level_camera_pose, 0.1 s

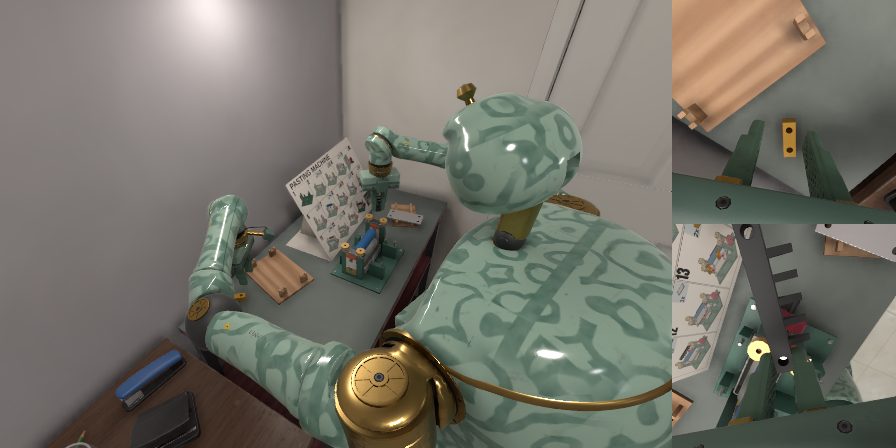R 115 557 817, 0 100 0, 99 0 14, 16. L -269 624 598, 0 100 0, -10 0 -100, 37. Base. Camera 1514, -2 61 79, 100 3 0
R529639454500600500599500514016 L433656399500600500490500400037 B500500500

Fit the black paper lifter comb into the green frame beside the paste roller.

R522639448500600500600500497009 L426660397500600500505500400037
